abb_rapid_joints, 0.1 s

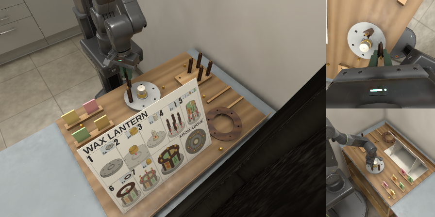R joints 5 19 112 0 49 55, 386 -94 138, 0 0 -100, -86 -50 0, 15. Torso joints 462. Base. Camera 944 -339 760, -44 35 -83, 61 79 1
MoveAbsJ [5.1,19.1,111.8,0.0,49.2,54.8], vmax, fine, tool0;
g_MoveTo 15.1;
Set_torso [462.4];
Set_base [0.0,0.0,0.0];

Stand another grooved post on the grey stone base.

MoveAbsJ [4.8,19.5,112.6,-0.4,47.7,55.4], vmax, fine, tool0;
g_MoveTo 8.1;
